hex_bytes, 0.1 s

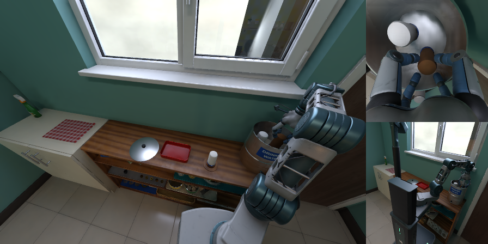R 544 504 441, 0 100 0, 100 0 -9, 53, tips 0 -36 157, 36 0 157, 0 36 157, -36 0 158. Base. Camera 768, 0 67 74, 100 0 0

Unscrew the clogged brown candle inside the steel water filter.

8007FE80F801803AA5AB7800800800800800800800800800800800800800800800
